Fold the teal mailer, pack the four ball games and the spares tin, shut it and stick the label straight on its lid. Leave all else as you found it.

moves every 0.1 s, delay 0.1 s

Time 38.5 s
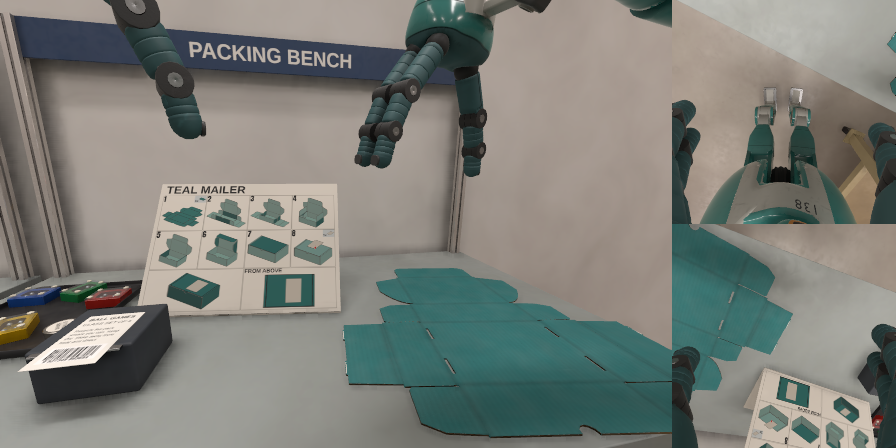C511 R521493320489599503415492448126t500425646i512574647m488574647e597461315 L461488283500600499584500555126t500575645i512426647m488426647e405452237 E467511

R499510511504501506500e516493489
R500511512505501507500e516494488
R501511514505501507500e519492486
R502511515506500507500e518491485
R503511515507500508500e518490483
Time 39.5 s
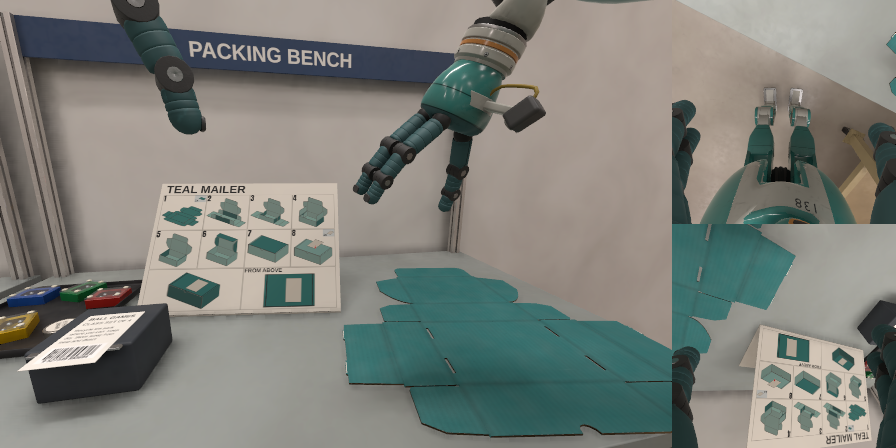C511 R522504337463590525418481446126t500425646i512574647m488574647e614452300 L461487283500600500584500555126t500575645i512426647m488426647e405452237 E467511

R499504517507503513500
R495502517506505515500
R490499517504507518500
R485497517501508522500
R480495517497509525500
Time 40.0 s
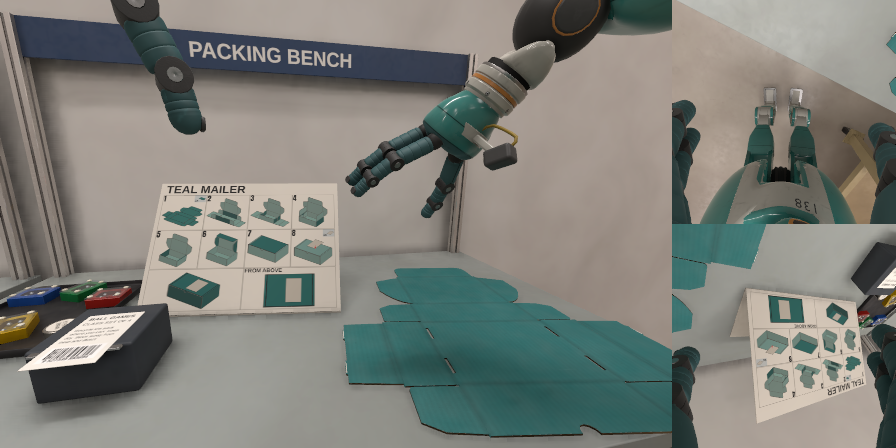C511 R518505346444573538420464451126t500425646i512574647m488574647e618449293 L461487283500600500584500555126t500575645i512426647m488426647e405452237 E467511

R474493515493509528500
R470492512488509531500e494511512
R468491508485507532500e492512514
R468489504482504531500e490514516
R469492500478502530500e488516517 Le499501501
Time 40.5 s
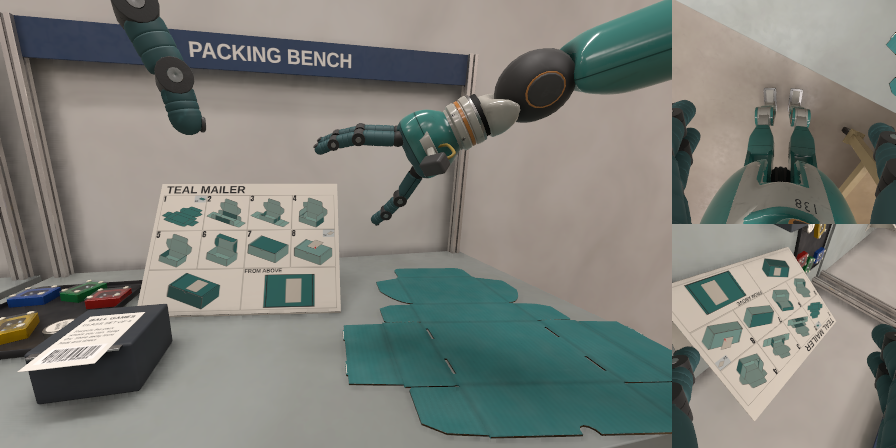C511 R502500352417543537447419474126t500425646i512574647m488574647e616454298 L461488283500600500584500555126t500575645i512426647m488426647e405452237 E467511

R470491497477500529500e487517516 Le499500500
R471490493476497528500e486518516
R473493488474493526500e485519516
R475493484472490524500e484519515
R478497481471488522500
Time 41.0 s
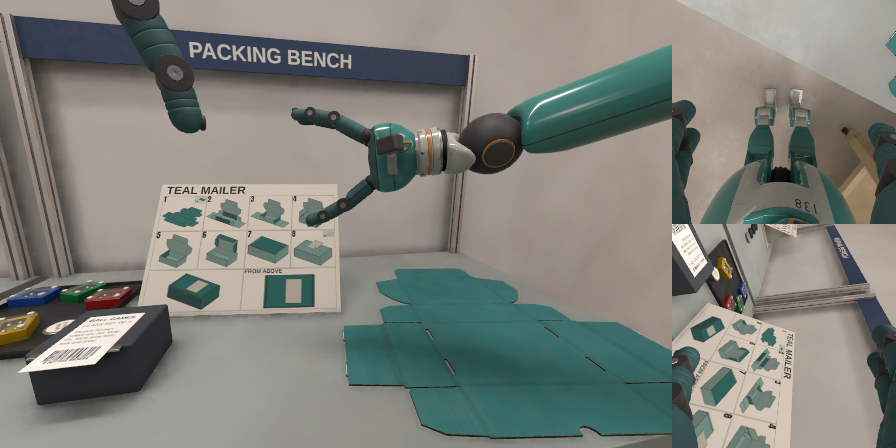C511 R486495348402509519494401516126t500425646i512574647m488574647e609463307 L461488283500600500584500555126t500575645i512426647m488426647e406452237 E467511

R481495477470485520500
R483497473469482518500
R486497471470480516500
R490499469470477514500
R493501467470474511500
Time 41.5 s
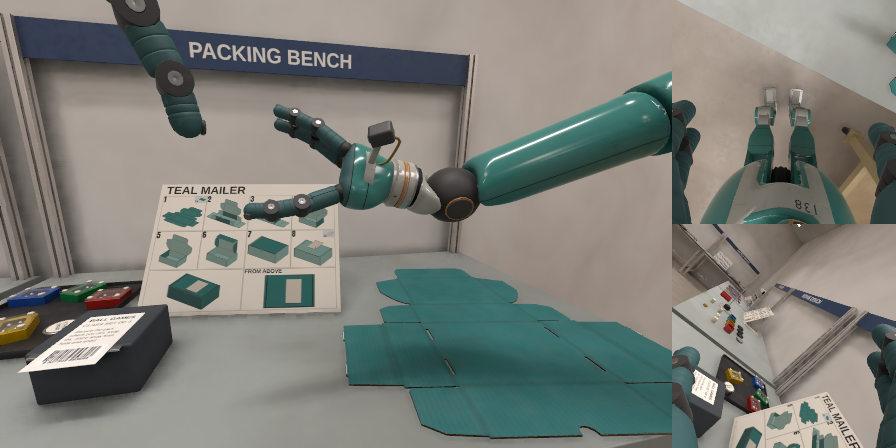C511 R477493333403478491510428568126t500425646i512574647m488574647e599473314 L461488283500600500584500555126t500575645i512426647m488426647e406452237 E467511

R497503464471471508500
R500504462472469505500
R504505461474466503500e478519507
R508506459476464500500e477518506
R512509458480461497500e476515506
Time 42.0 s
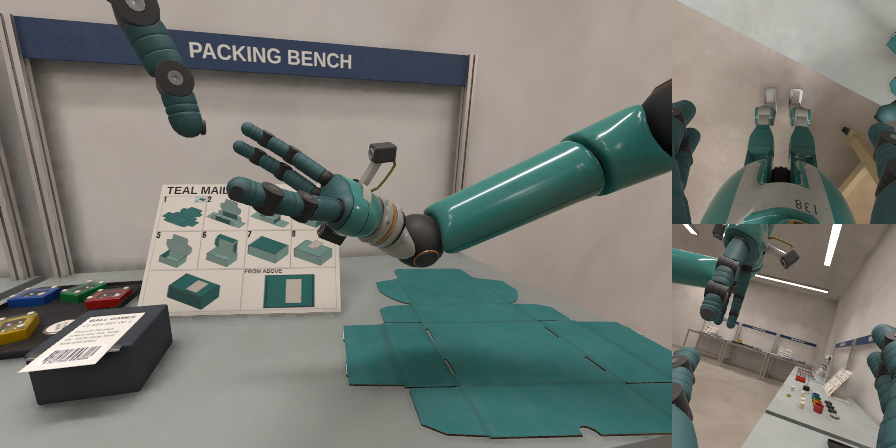C511 R478495312422455457467471590126t500425646i512574647m488574647e588482319 L461488283500600500584500555126t500575645i512426647m488426647e406452237 E467511

R517511455486457494500e474511506
R524517451494455491500e473507506
R529520453504457490500e475499506
R530523461515463492500e479493506
R528525473523472496500e484487505
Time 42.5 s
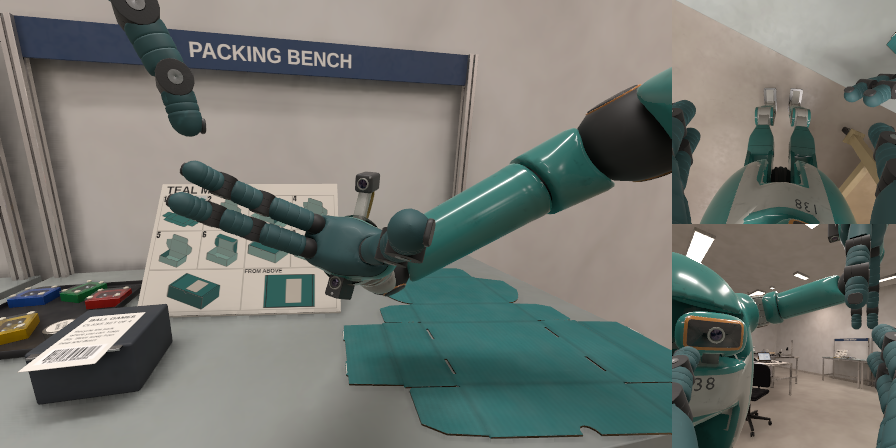C511 R491503286465458416410491542126t500425646i512574647m488574647e575487322 L461488283500600499584500555126t500575645i512426647m488426647e406452237 E467511

R525525483527479501500
R523525492528482504500
R521526500528485506500
R519525506528486508500
R518524512528486509500e497477502
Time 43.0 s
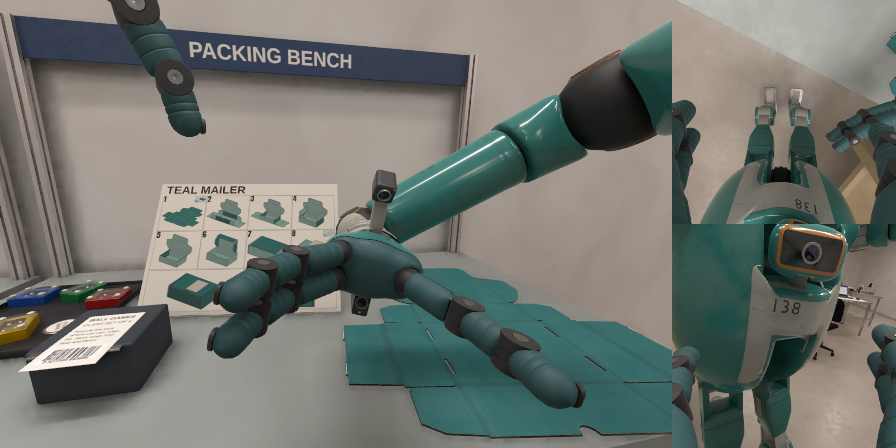C511 R505518281499504400403478500126t500425646i512574647m488574647e569479324 L461488283500600499584500555126t500575645i512426647m488426647e405452237 E467511

R517522517527486509500e497476501
R516520522525486509500e498479500
R514517525523487508500e499481499
R512515527522487507500e499483499
R511511529521487507500e500483499
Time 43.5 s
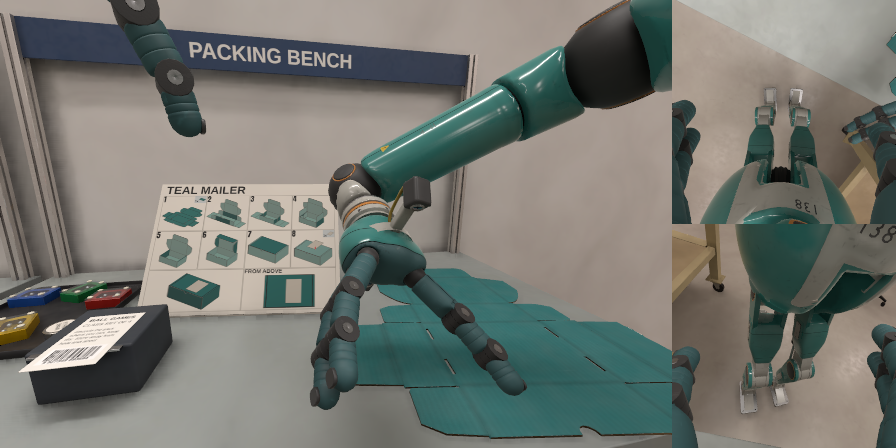C511 R514530292518550415411471464126t500425646i512574647m488574647e568468324 L461488283500600500584500555126t500575645i512426647m488426647e405452237 E467511

R509508529519487506500
R508506529518488505500
R507504529517488504500
R506502529516489504500
R505501527514490503500
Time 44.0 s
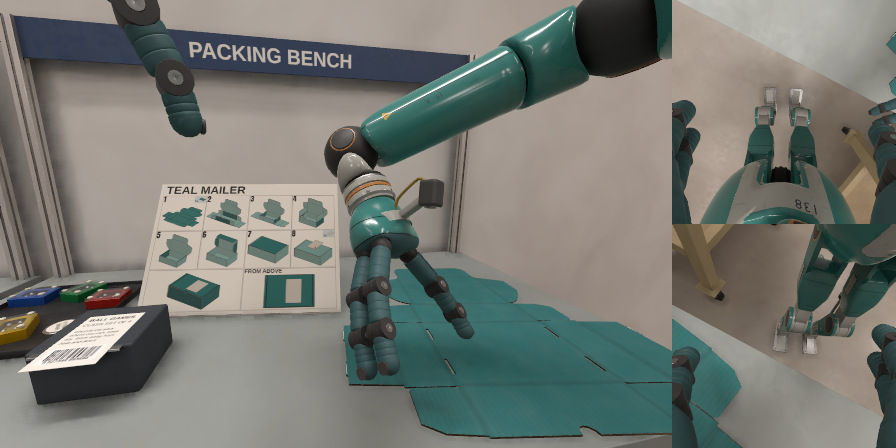C511 R519535309529577442426480436126t500425646i512574647m488574647e568460324 L461488283500600500584500555126t500575645i512426647m488426647e406452237 E467511

R504499525513491502500e500488498
R504498523512491502500e499488498
R503497522511492502500
R502497519509493501500
R502497516507494501500
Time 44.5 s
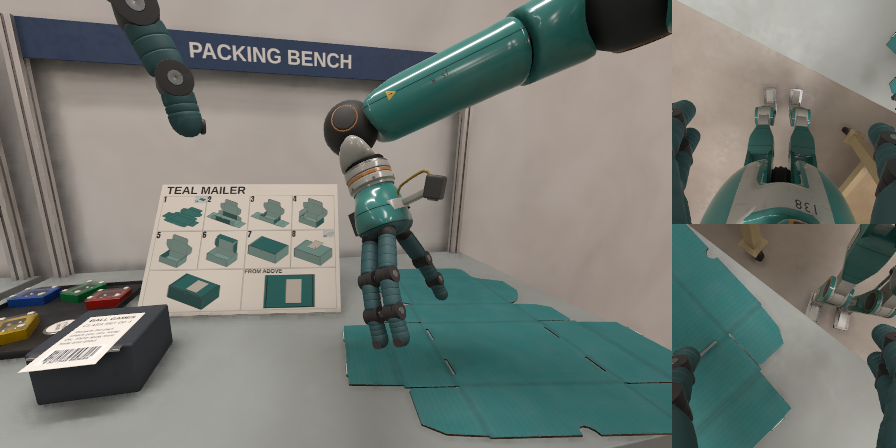C511 R521534322532588466438493422126t500425646i512574647m488574647e569455323 L461488283500600500584500555126t500575645i512426647m488426647e406452237 E467511

R501497513506495501500
R501497511505497501500
R501497508504498500500
R500498505503498500500
hold
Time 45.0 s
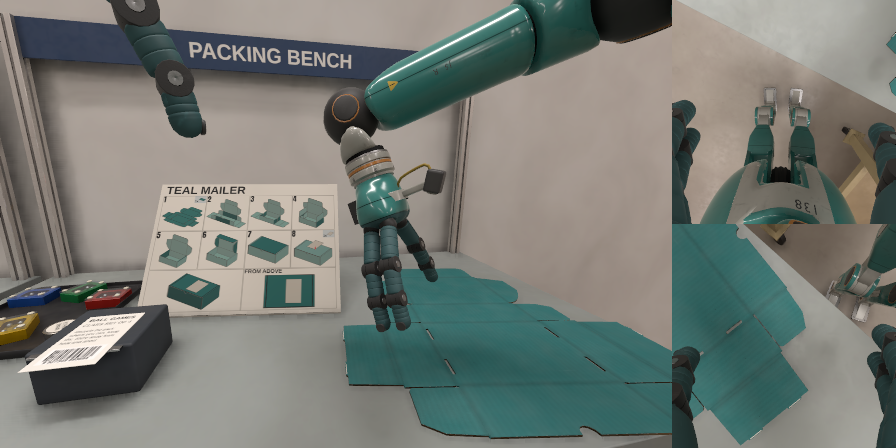C511 R521532329534591477444500417126t500425646i512574647m488574647e569453322 L461488283500600500584500555126t500575645i512426647m488426647e405452237 E467511

hold
R500500500
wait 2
R500500500493481505500
R500500500486462510500
R501500500483454511500
R501500500483453511500e501503501
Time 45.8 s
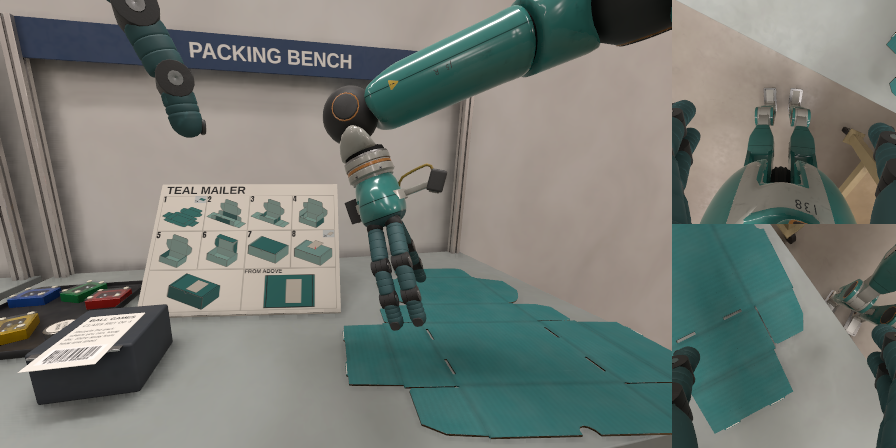C511 R521532329533592477469488406126t500425646i512574647m488574647e570454322 L461488283500600500584500555126t500575645i512426647m488426647e406452237 E467511

R500500500483454512500
R499500500483454512500
R500500500483453512500
R500500500483453512500
R500500500483454512500
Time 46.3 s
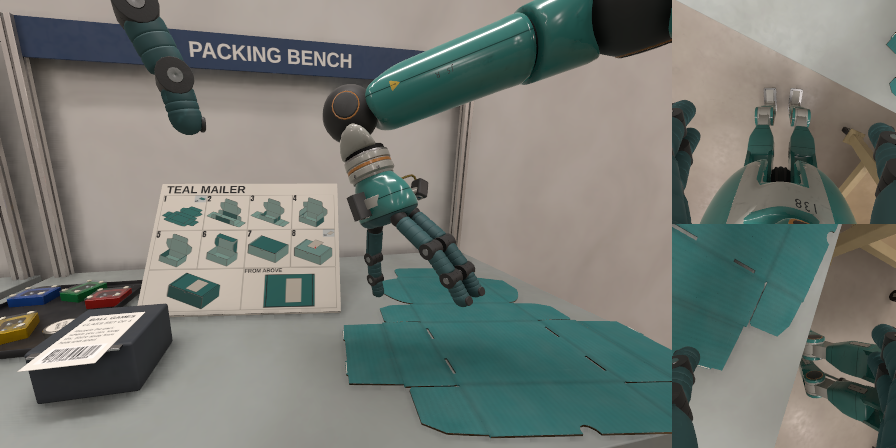C511 R521532329534591478555462426126t500425646i512574647m488574647e571456323 L461488283500600500584500555126t500575645i512426647m488426647e405452237 E467511

R500500501483453512500e501503500
R500501500483453511500
R500500500483453512500
R500500500483454512500
R500500500483453512500
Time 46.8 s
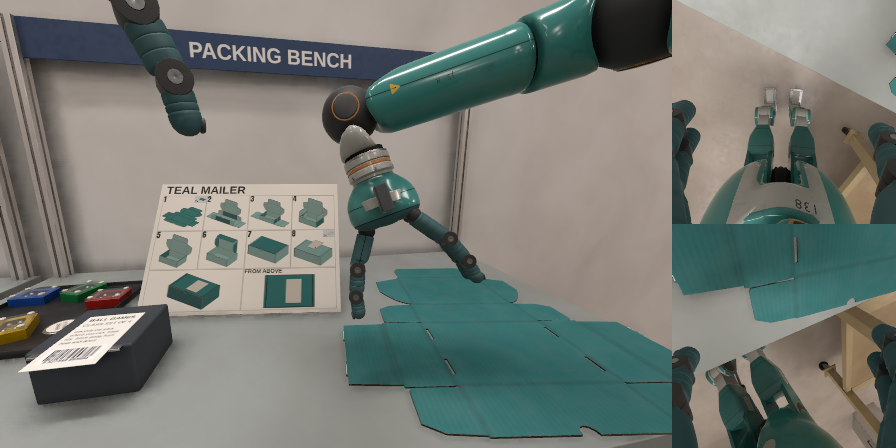C511 R521532329534591478594467509126t500425646i512574647m488574647e572459323 L461488283500600500584500555126t500575645i512426647m488426647e406452237 E467511

R500500500483453511500
R500500500484457511500e500502500
R500500500490473507500
hold
hold
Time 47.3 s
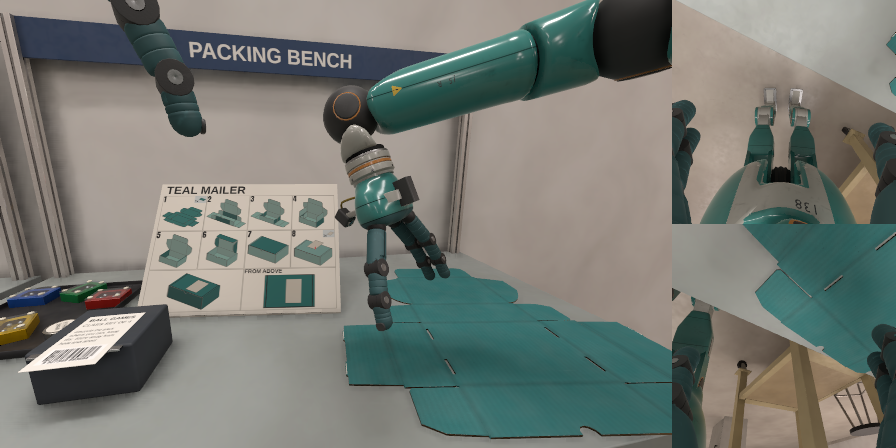C511 R521532329534592478564496577126t500425646i512574647m488574647e573461323 L461488283500600500584500555126t500575645i512426647m488426647e406452237 E467511

R500500500500500500500
hold
hold
B501500494
B504501484
B507502473
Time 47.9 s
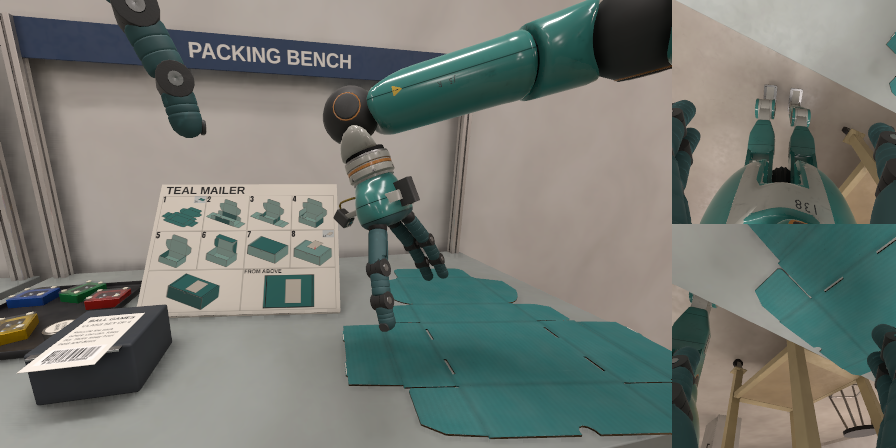C511 R522532329534591478562496578126t500425646i512574647m488574647e573462323 L461488283500600500584500555126t500575645i512426647m488426647e406452237 E467511

B509503462
B512503452
B514503444
B516503436
B517504430
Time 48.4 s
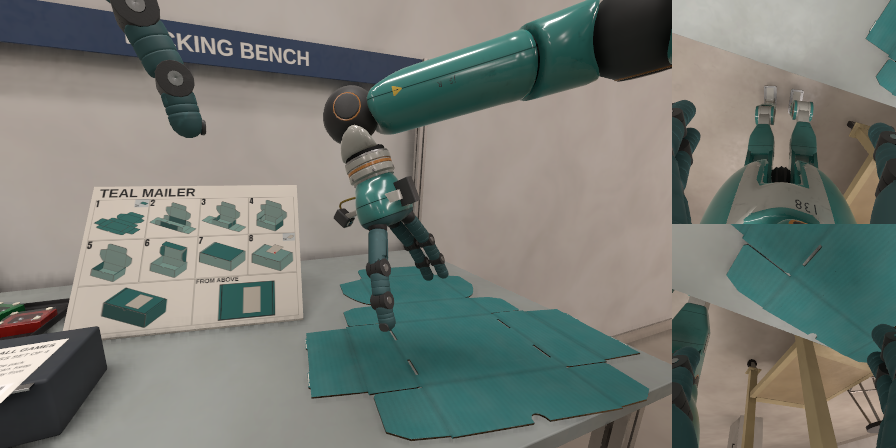C511 R522532329534592478562496578126t500425646i512574647m488574647e573462323 L461488283500600500584500555126t500575645i512426647m488426647e406452237 E467511

B518504425
B519504422
B519504422
B519504422
B519504424
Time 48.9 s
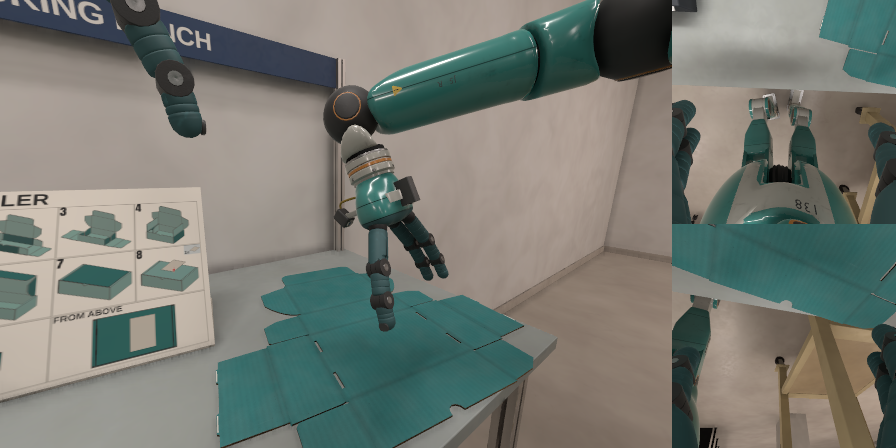C511 R522532329534592478562496578126t500425646i512574647m488574647e573461323 L461488283500600499584500555126t500575645i512426647m488426647e406452237 E467511

B518504428
B516504433
B514503440
B512503448
B510502457
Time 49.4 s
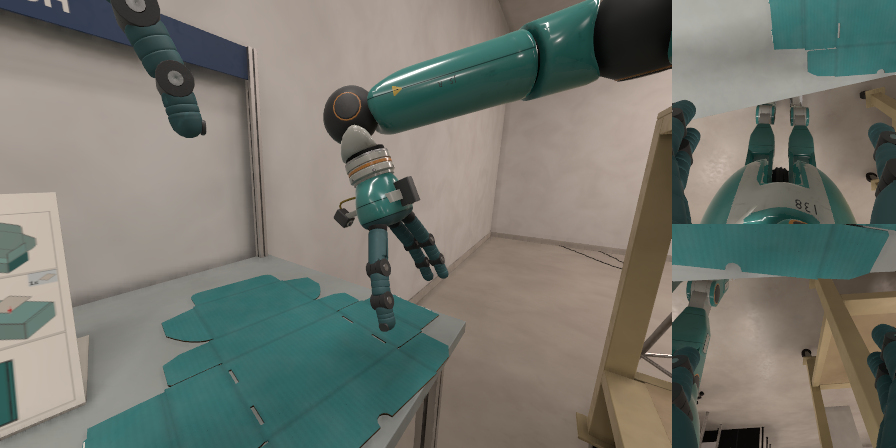C511 R522532329534592478563496578126t500425646i512574647m488574647e573461323 L461488283500600499584500555126t500575645i512426647m488426647e406452237 E467511

B508502467
B506501478
B503501489
hold
hold
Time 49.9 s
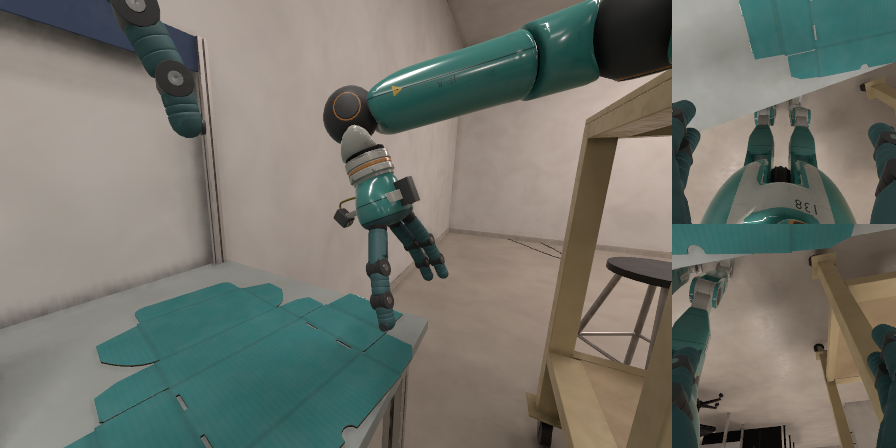C511 R522533329534591478562496578126t500425646i512574647m488574647e573461323 L461488283500600499584500555126t500575645i512426647m488426647e406452237 E467511

hold
hold
hold
E512512
E538538
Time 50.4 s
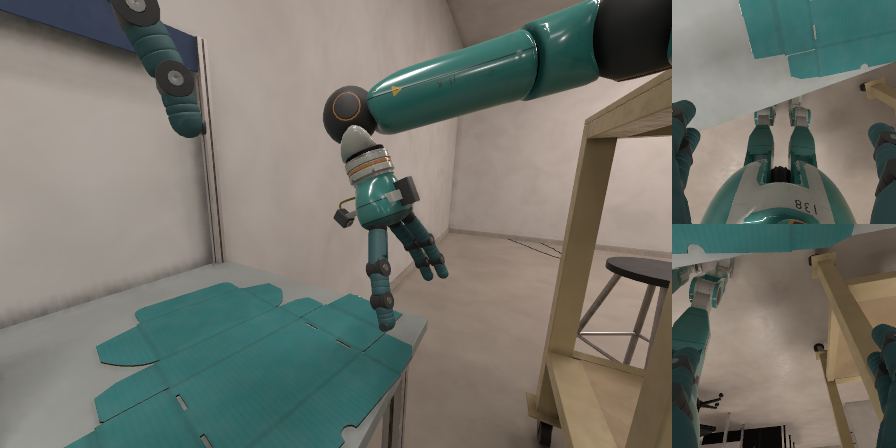C511 R522533329534591478562496578126t500425646i512574647m488574647e573462323 L461488283500600500584500555126t500575645i512426647m488426647e406452237 E467511

E571570
E597595
E606603
E594591
E564562
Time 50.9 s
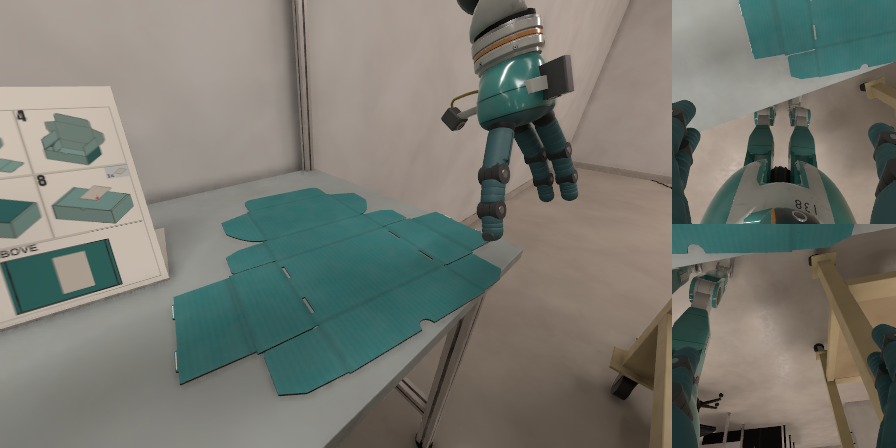C531 R555525316524591467586496551126t500425646i512574647m488574647e601454293 L482481295500600500598500522126t500575645i512426647m488426647e414445271 E487532

hold
hold
hold
hold
hold
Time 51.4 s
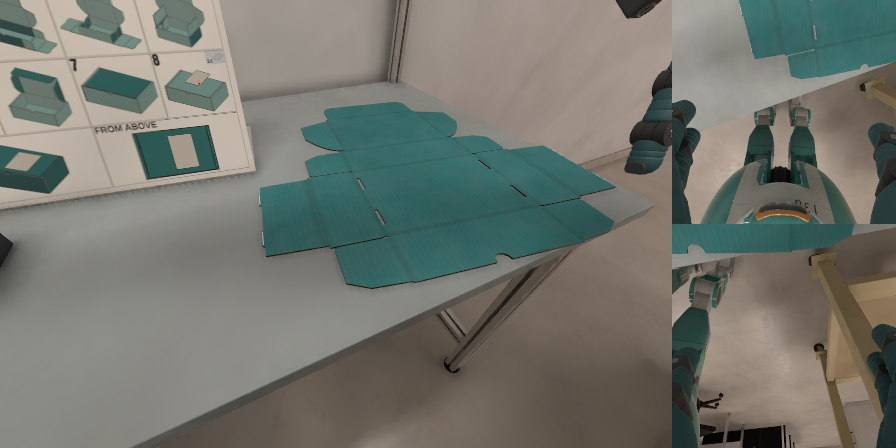C544 R572521304516591463595496531126t500425646i512574647m488574647e612450271 L496477299500600500600500500126t500575645i512426647m488426647e425441291 E500544

hold
R503504519507501503500t500502500i500498500m500498500 L495517513503498498500t500497500i500503500m500503500e487500497
R506509539514502507500t500505500i500495500m500495500 L489534527505495496500t500495500i500505500m500505500e477509497
R507511547516502508500 L486541533506494495500t500495500i500505500m500505500e475520498
R507512547516502508500t500504500i500496500m500496500 L487542534506494494500t500496500i500504500m500504500
R507511547517502508500t500504500i500496500m500496500 L487541533506494494500t500496500i500504500m500504500
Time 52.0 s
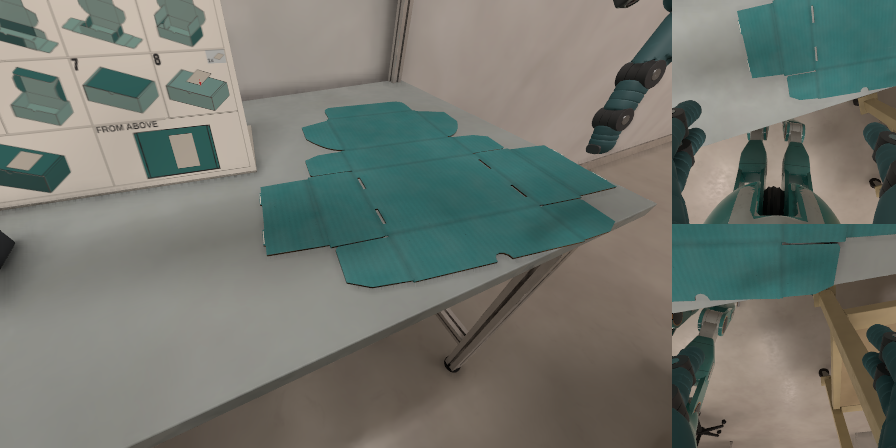C544 R574525317508597477596499529123t500429646i512569647m488569647e612452271 L493489308504600505600495505122t500571646i512431647m488431647e418445290 E500544

R507511546517502508500i500496500m500496500 L487541532506494495500i500504500m500504500
R507511546517502508500t500503500i500496500m500496500 L487541532507494495500t500497500i500504500m500504500
R507512547517502508500t500503500i500496500m500496500 L488540533507495494500t500497500i500504500m500504500
R507512548518502508500i500496500m500496500 L487542533507495495500t500497500i500504500m500504500
R507512547518502508500t500503500i500496500m500496500 L487541533507494495500t500497500i500504500m500504500
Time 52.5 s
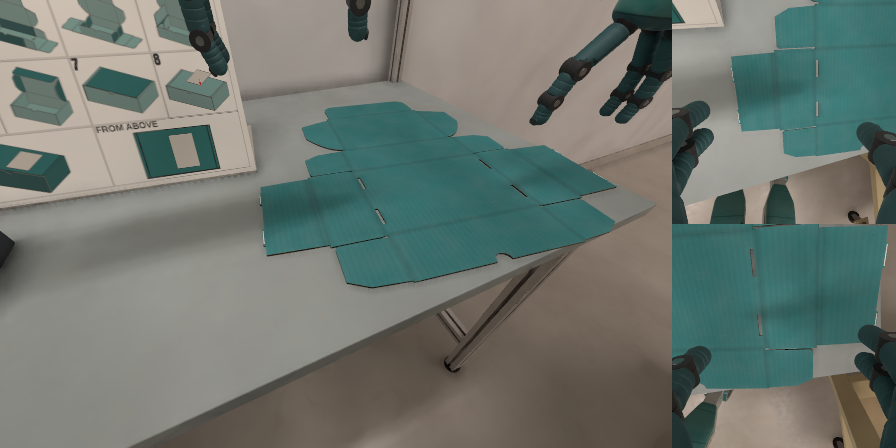C544 R577531343493599507596506526112t500434646i512563647m488563647e612458272 L486511326513598517598484515111t500565646i512437647m488437647e409460288 E500544

R507512546517502508500t500503500i500496500m500496500 L487541532506494494500t500497500i500504500m500504500
R507512546517502508500t500503500i500496500m500496500 L487541532506494494500t500497500i500504500m500504500
R506512547518502508500t500503500i500496500m500496500 L487541532507494495500t500497500i500504500m500504500
R506512544517502507500t500503500i500496500m500496500 L488538530506495495500t500497500i500504500m500504500
R504508528511501505500t500503500i500496500m500496500 L493524519504497497500t500497500i500504500m500504500
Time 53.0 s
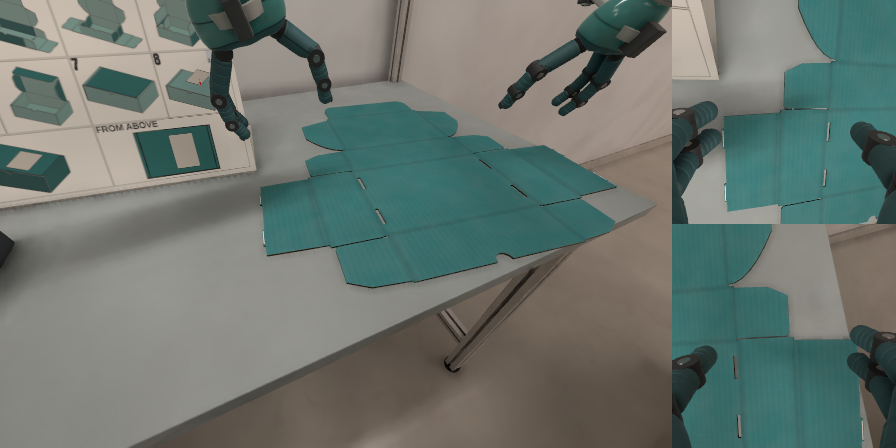C544 R581537369479591537596512525101t500439646i512557647m488557647e608469275 L479533344520593530594473522100t500560646i512443647m488443647e405474285 E500544

R501503510504501502500t500503500i500496500m500496500 L498508507t500497500i500504500m500504500
Rt500503500i500496500m500496500 Lt500497500i500504500m500504500
Rt500504500i500496500m500496500 Lt500496500i500504500m500504500
Ri500496500m500496500 Lt500496500i500504500m500504500
Rt500504500i500496500m500496500 L500500500t500496500i500505500m500505500
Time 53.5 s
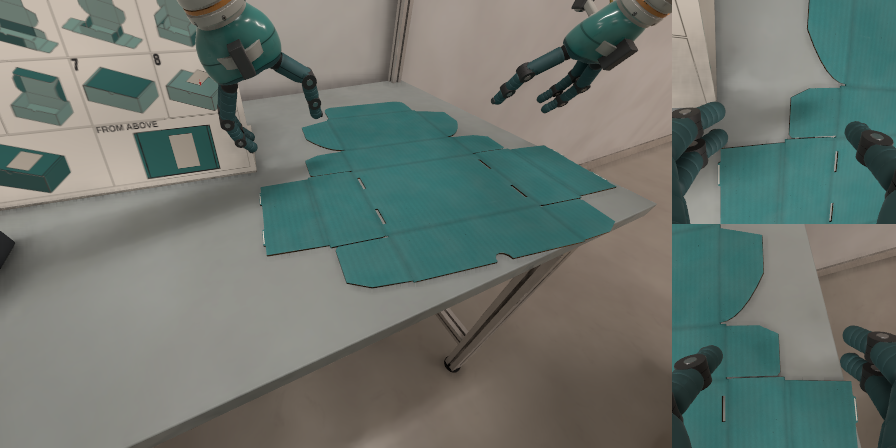C544 R582539376476586545596514525091t500444646i512552647m488552647e605473277 L477540349522592534592469524090t500556646i512449647m488449647e405477285 E500544

Rt500504500i500496500m500496500 Lt500496500i500505500m500505500
R500500500t500504500i500496500m500496500 Li500505500m500505500
Rt500504500i500496500m500496500 Lt500496500i500505500m500505500
Rt500504500i500495500m500495500 Lt500496500i500505500m500505500
Rt500504500i500495500m500495500 Lt500496500i500505500m500505500
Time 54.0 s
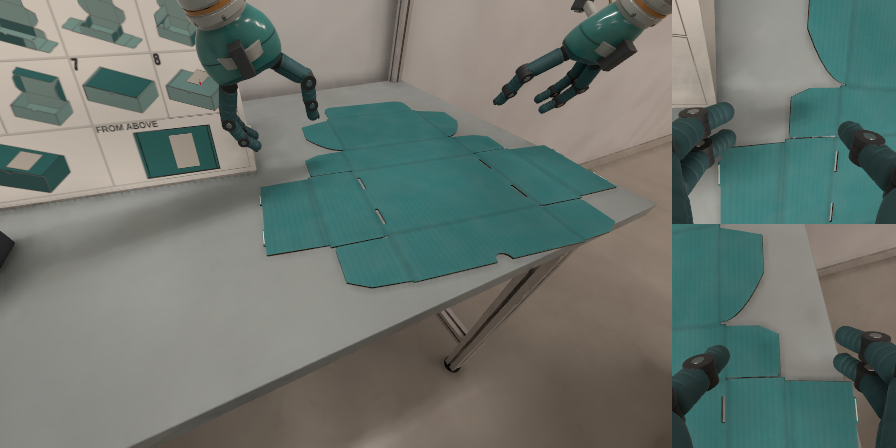C544 R581539376476586545596514525080t500449646i512546647m488546647e605473277 L478539349522592534592469524078t500551646i512455647m488455647e405477284 E500544

Rt500504500i500495500m500495500 Lt500496500i500505500m500505500
Ri500495500m500495500 Lt500496500i500505500m500505500
Rt500503500i500495500m500495500 Lt500496500i500505500m500505500
Rt500503500i500495500m500495500 Lt500496500i500505500m500505500
Rt500504500i500495500m500495500 Lt500496500i500505500m500505500
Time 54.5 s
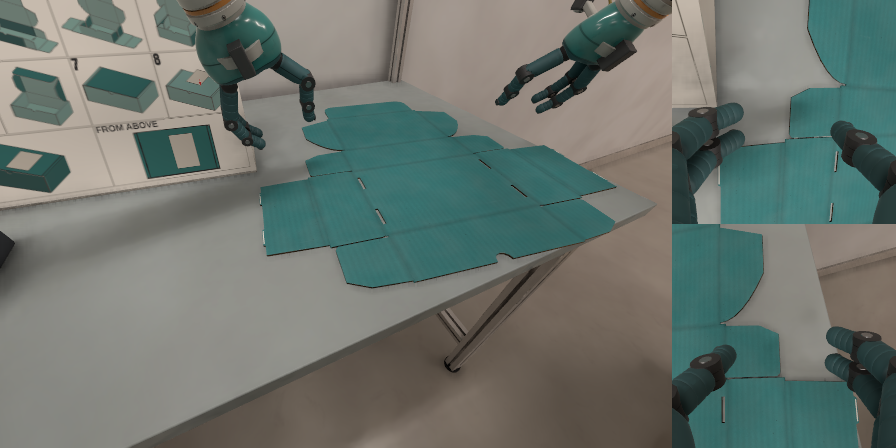C544 R581539376476586545596514525068t500454646i512539647m488539647e605473277 L477539349522592534592469524065t500545646i512462647m488462647e405477284 E500544

Rt500504500i500495500m500495500 Lt500495500i500505500m500505500
Rt500504500i500495500m500495500 Lt500495500i500505500m500505500
Rt500505500i500495500m500495500 Lt500495500i500505500m500505500
Rt500505500i500495500m500495500 Lt500495500i500505500m500505500
Rt500505500i500494500m500494500 Lt500495500i500505500m500505500
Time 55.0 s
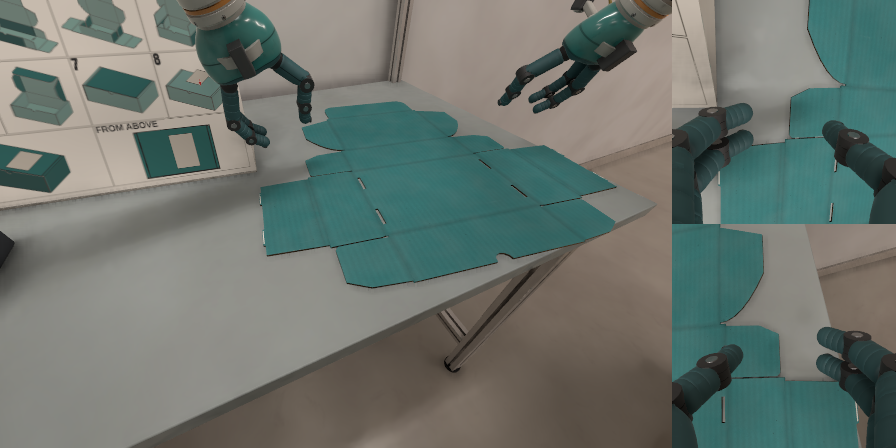C544 R581539376476586545596514525055t500460646i512532647m488532647e605473277 L477539349522592534592469524051t500538646i512469647m488469647e405477284 E500544

Rt500505500i500494500m500494500 Lt500495500i500506500m500506500
Rt500506500i500494500m500494500 Lt500494500i500506500m500506500
Rt500506500i500494500m500494500 Lt500494500i500506500m500506500
Rt500506500i500494500m500494500 Lt500494500i500506500m500506500
Rt500506500i500494500m500494500 Lt500494500i500506500m500506500
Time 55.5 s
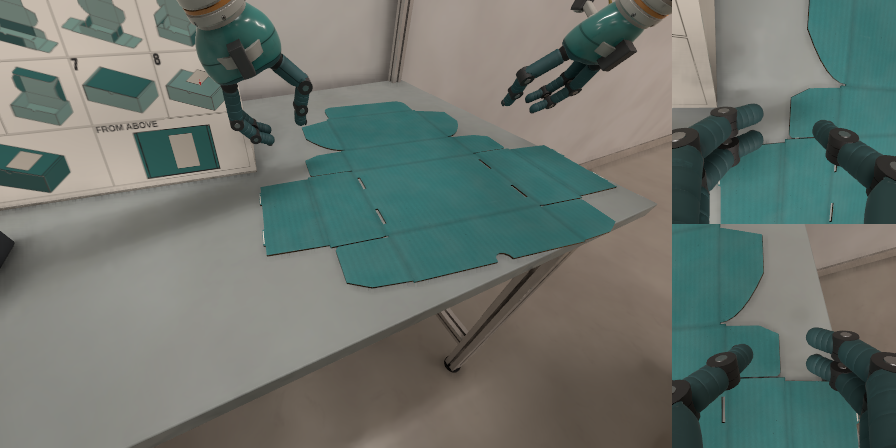C544 R581539376476586545596514525039t500468646i512524647m488524647e605473277 L477539349522592534592469524035t500530646i512477647m488477647e405477284 E500544

Rt500506500i500494500m500494500 Lt500494500i500506500m500506500
Rt500506500i500494500m500494500 Lt500494500i500506500m500506500
Rt500506500i500494500m500494500 Lt500494500i500506500m500506500
Rt500506500i500494500m500494500 Lt500494500i500506500m500506500
Rt500506500i500494500m500494500 Lt500494500i500506500m500506500
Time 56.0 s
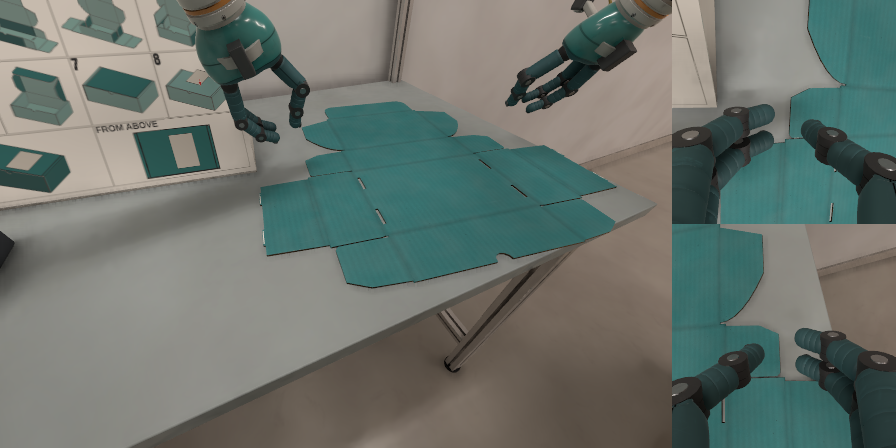C544 R581539376476586545596514525022t500477646i512515647m488515647e605473277 L477539349522592534592469524018t500521646i512486647m488486647e405477284 E500544

Rt500506500i500494500m500494500 Lt500494500i500506500m500506500
Rt500506500i500494500m500494500 Lt500494500i500506500m500506500
Rt500506499i500494499m500494499 Lt500494500i500505500m500505500
Rt500506499 Lt500494500
Rt500506500 Lt500494499
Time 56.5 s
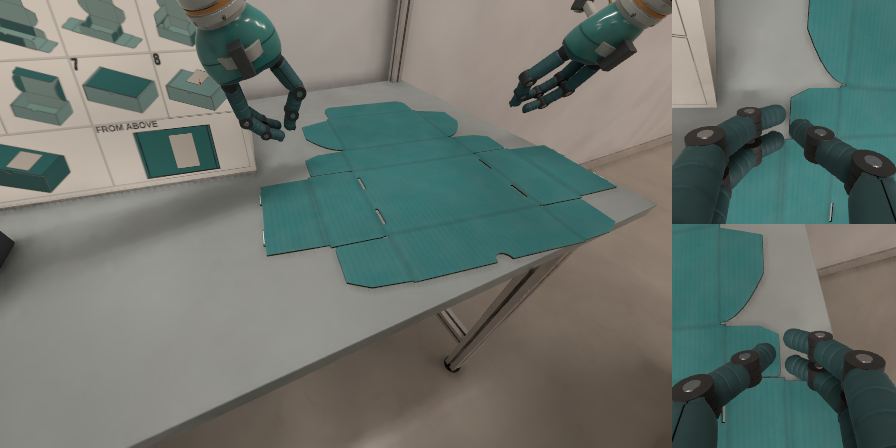C544 R581539376476586545596514525004t500486646i512507647m488507647e605473277 L477539349522592534592469524001t500512646i512494647m488494647e405477284 E500544

Rt500505500 Lt500497499i500503499m500503499
Rt500505500i500499500m500499500 Lt500490495i500508496m500508496
Rt500502499i500498500m500498500 Lt500482490i500515492m500515492
Rt500509495i500492497m500492497 Lt500475484i500520488m500520488
Rt500518489i500485492m500485492
